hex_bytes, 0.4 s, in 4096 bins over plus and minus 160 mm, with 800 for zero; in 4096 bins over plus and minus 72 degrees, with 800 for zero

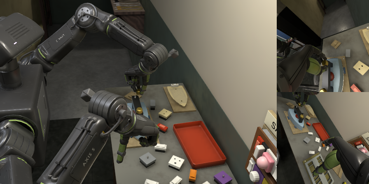R 9 570 591, 0 100 0, 72 0 70, 96, tips 15 -12 123, 23 106 124, 6 106 125, -10 40 66, -21 39 60. L 19 635 983, 0 100 -1, 58 0 -81, 15, tips 15 -31 124, 24 -60 126, 6 -61 125, -10 -43 56, -22 -42 51. Base. Camera 782, 1 55 84, 100 -3 0

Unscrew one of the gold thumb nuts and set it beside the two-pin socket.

7FC7FE8018008008000008008008008008008008008008008008008008008008009E69E27BC8097F9C6FFFA800800800800800800800800800800800800800800800800800800
